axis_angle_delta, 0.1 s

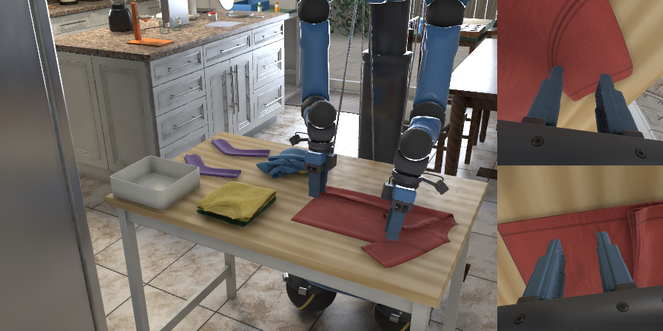R 578 -2 831, 8 -1 -100, -99 7 -8, 36. L 709 241 831, 22 -11 -97, 94 28 18, 37. Base. Camera 1814 457 1505, -80 -44 -41, -47 88 -3

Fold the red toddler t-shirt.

right position: 2.0 -0.2 -0.3; rotation: 0.18 0.98 0.00 1.1; gripper: 3.3
left position: 1.6 0.0 -0.3; rotation: -0.46 -0.02 0.89 8.5; gripper: 3.3
base: 0.0 0.0 0.0
